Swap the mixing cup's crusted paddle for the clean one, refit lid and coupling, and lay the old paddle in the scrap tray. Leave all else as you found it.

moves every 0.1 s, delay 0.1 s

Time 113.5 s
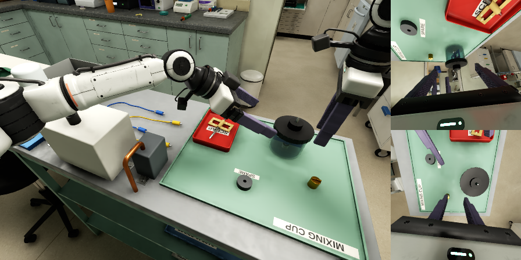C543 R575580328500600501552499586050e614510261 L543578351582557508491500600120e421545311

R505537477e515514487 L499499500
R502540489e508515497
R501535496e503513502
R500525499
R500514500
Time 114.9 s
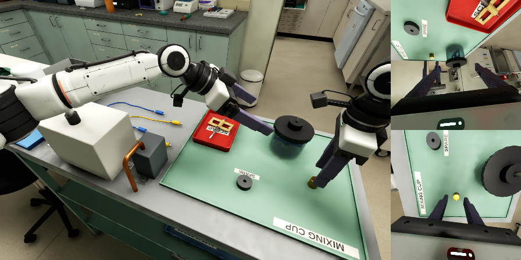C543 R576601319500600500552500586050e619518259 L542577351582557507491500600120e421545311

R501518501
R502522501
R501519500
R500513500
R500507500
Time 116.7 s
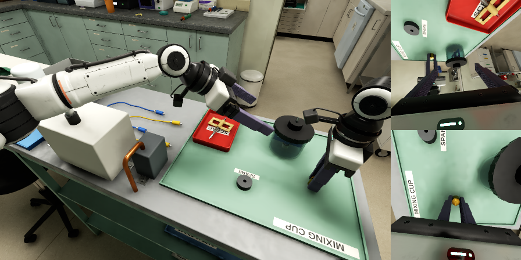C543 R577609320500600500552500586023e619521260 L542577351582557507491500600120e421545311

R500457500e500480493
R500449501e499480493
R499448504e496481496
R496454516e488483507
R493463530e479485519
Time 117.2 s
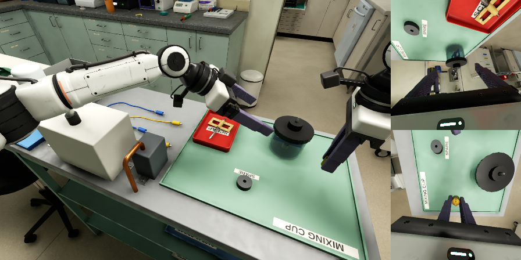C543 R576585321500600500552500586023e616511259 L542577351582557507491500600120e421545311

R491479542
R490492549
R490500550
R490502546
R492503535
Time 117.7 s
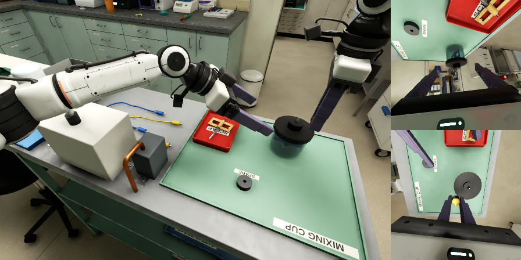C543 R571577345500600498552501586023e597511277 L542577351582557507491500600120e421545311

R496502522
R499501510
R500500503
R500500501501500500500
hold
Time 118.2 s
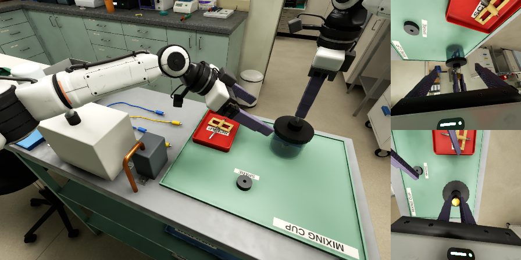C543 R570577353500600500552500586023e592513281 L542577351582557507491500600120e421545311

hold
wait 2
R500504500
R501509500
R501512500e501502500
R500512500
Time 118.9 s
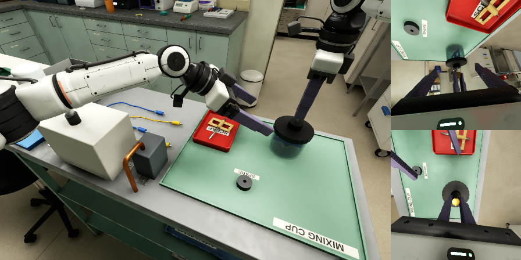C543 R570580353500600500552500586023e592514281 L542577351582557507491500600120e421545311

R499510499
R500510499
hold
hold
hold
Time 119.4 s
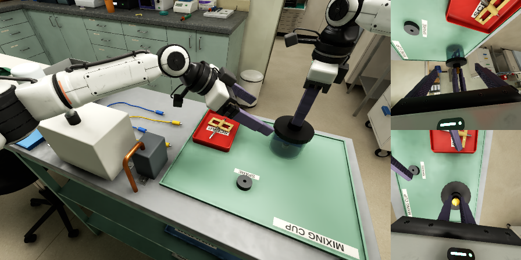C543 R570584353500600500552500586023e593515281 L542577351582557507491500600120e421545311

R501502500500500500521
hold
hold
hold
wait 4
R500497501500500500540
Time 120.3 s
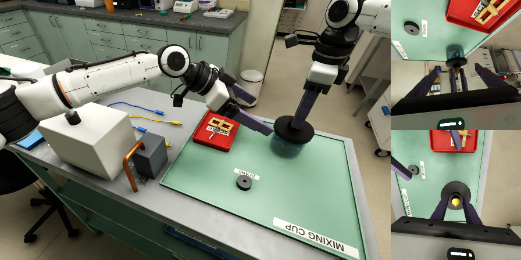C543 R570585353500600500552500586044e593515281 L542577351582557507491500600120e421545311

R500494501500500500540
R499488500500500500525
R499481499
R503477493
R511479480
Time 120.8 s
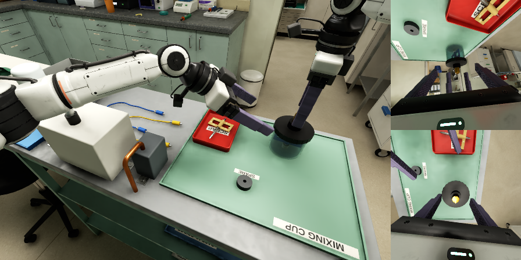C543 R570577352500600500552500586090e594512280 L542577351582557507491500600120e421545311

R517484469e530486475
R520491463e534489470
R520496462e533494469
R519498464
R515498472
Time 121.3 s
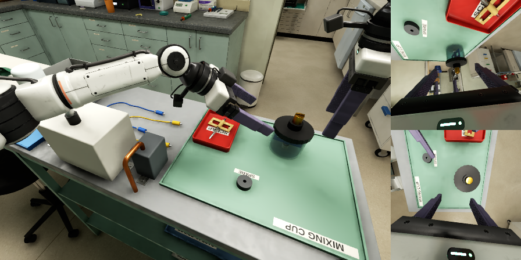C543 R580572333500600501552499586090e611508264 L542577351582557507491500600120e421545311

R510499481
R505500490
R502500496
hold
hold
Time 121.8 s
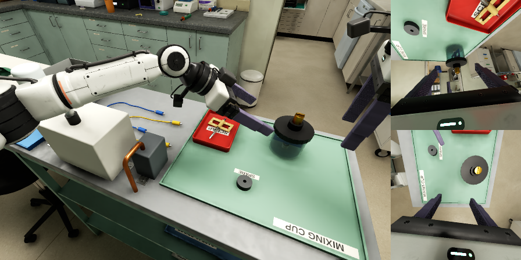C543 R583571328500600500552500586090e615508259 L542577351582557507491500600120e421545311

hold
hold
hold
hold
hold
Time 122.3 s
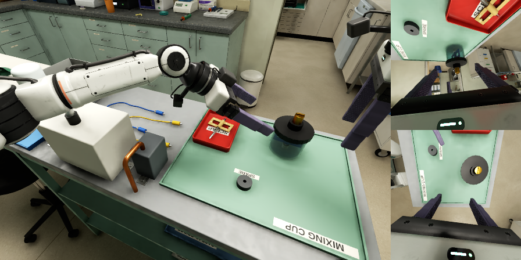C543 R583571328500600500552500586090e615508260 L542577351582557507491500600120e421545311

hold
hold
hold
hold
hold
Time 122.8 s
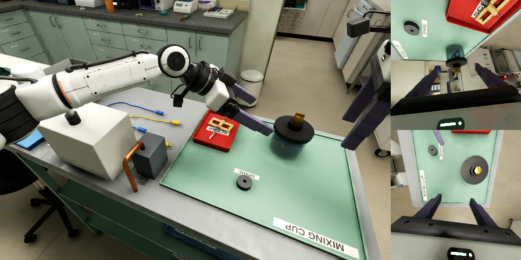C543 R583571328500600500552500586090e615508260 L542577351582557507491500600120e421545311

done
